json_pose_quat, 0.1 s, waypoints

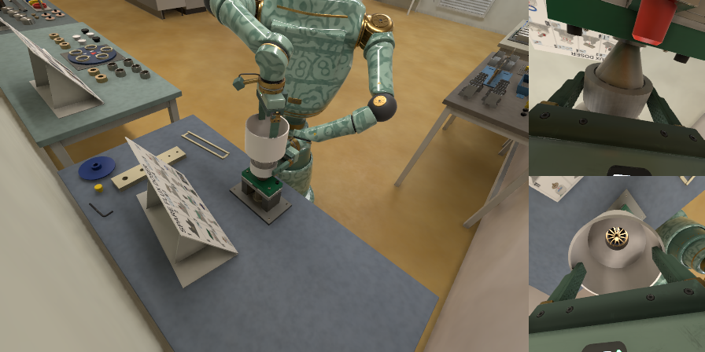R 545 -36 343, 0 0 -100, -87 -50 0, 104. L 542 -34 189, 86 -50 0, 50 86 -1, 91. Base. Camera 1162 80 792, -68 -12 -73, -25 97 7
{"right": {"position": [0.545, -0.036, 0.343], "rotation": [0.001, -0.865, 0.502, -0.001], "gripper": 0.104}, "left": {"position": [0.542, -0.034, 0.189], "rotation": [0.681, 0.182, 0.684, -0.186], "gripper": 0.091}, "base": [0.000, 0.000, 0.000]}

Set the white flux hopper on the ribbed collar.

{"right": {"rotation": [0.000, -0.867, 0.499, -0.001], "gripper": 0.094}, "left": {"position": [0.541, -0.034, 0.189], "rotation": [0.686, 0.185, 0.679, -0.185], "gripper": 0.081}}
